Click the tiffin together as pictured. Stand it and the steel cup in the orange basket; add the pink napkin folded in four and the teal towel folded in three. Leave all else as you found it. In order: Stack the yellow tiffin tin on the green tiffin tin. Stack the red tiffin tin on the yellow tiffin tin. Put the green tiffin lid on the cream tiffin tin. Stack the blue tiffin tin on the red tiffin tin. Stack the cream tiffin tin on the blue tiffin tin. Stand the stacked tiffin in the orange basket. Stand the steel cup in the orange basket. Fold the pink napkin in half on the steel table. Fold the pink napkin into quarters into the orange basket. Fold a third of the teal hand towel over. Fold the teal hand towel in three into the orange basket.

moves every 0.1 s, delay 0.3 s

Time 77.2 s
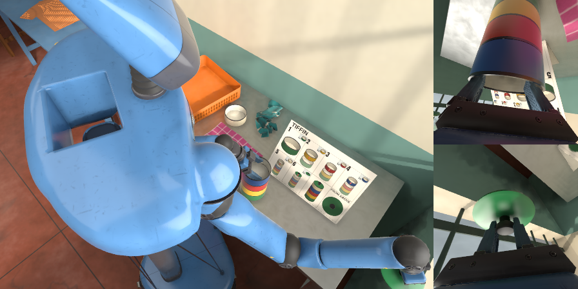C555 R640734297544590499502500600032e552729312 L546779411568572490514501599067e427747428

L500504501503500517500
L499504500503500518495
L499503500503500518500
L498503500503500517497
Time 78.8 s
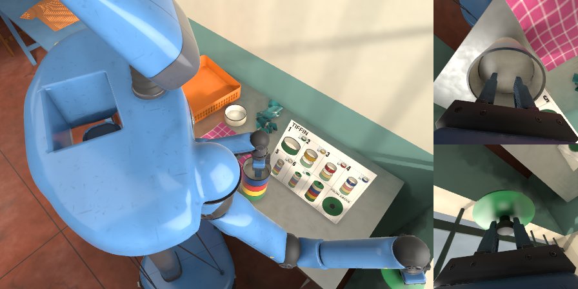C555 R640734297544590499502500600032e552729312 L545782412509600499514500599036e464749423

L500506500
L499506500
L499505500
L500505500
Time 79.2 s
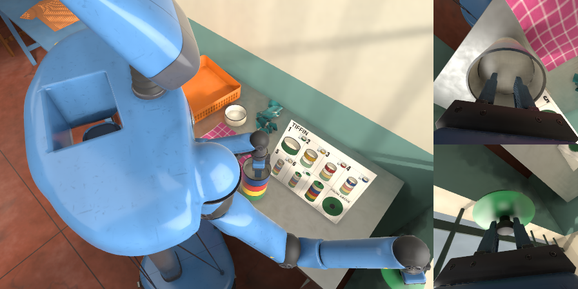C555 R640734297544590499502500600032e552729312 L545784412509600499514500599036e464749423

L500505500
L500506500
L500507500
hold
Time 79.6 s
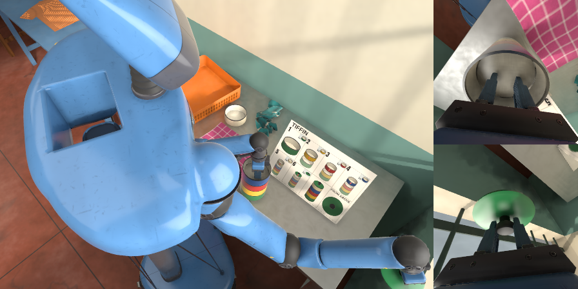C555 R640734297544590499502500600032e552729312 L545785412509600499514500599036e463749423

hold
L500508500
L500510501
L500510501500500501500
L499510501
L499511501
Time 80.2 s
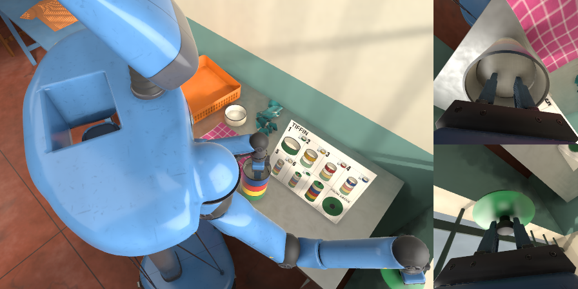C555 R640734297544590499502500600032e552729312 L545786412509600499513500599036e464749423

hold
L499512501
hold
L498512501
L498512501500500501500
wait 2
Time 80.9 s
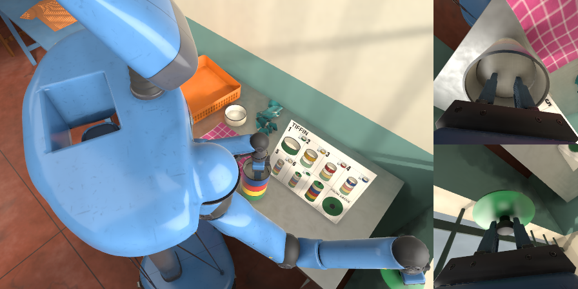C555 R640734297544590499502500600032e552729312 L545786412508600499513500599036e464749423

L500503501
L499505501
L498503501
L498499501
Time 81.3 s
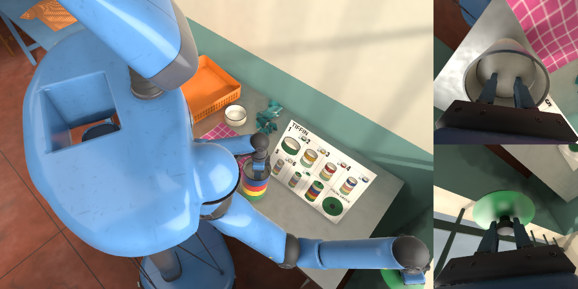C555 R640734297544590499502500600032e552729312 L545786412507600499514500599036e464750423

L499492500
L500483500500500499500
L501471500499500494500
L502461500499500490500
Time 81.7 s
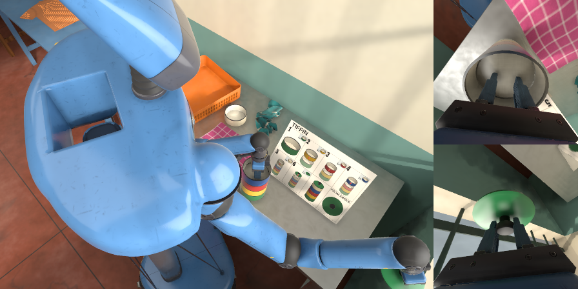C555 R640734297544590499502500600032e552729312 L544784412507600499513500599036e464750423

L504458504499499487500
L506462511499497487509
L508478530499493492500
L511494547500489498516
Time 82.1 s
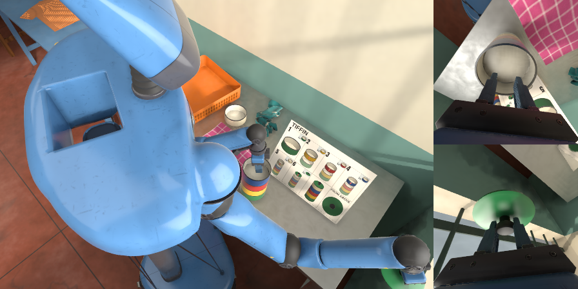C555 R640734297544590499502500600032e552729312 L545769413521598498513500599036e464750423

L513501554501487501500
L512503555501486502516
L511505555500486503500
L510508554500487505507
